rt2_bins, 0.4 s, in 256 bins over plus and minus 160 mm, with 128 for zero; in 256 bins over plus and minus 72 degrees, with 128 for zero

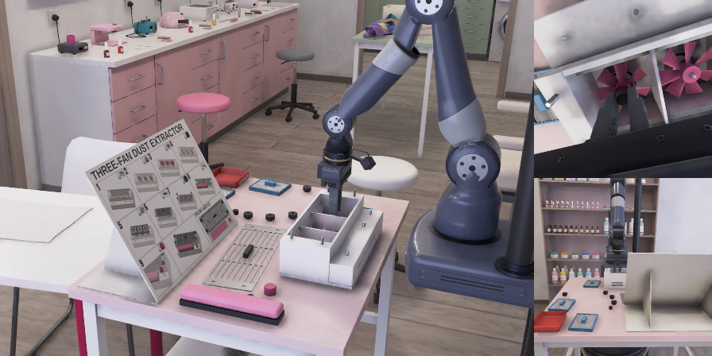R 369 10 75, 0 0 -100, 0 100 0, 15. Base. Camera -3 1469 718, 33 -87 -35, -93 -36 2

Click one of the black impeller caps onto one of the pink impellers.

0 128 128 120 128 128 128 237 128 128 128
